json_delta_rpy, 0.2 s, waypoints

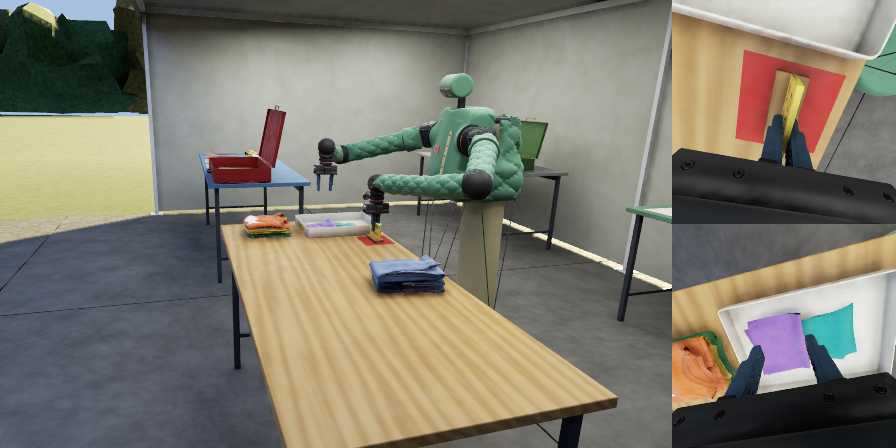R 752 -94 190, 3 0 -100, -100 2 -3, 51. L 603 222 59, 0 0 -100, -100 2 0, 6. Base. Camera 1480 2219 644, -31 -91 -25, -95 32 3

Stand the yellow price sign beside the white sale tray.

{"right": {"position": {"x": 0.1, "y": 0.0, "z": 0.0}, "rotation": {"roll": 0.1, "pitch": 0.0, "yaw": 0.0}}, "left": {"position": {"x": 0.2, "y": 0.2, "z": -0.6}, "grip": 0.41}}
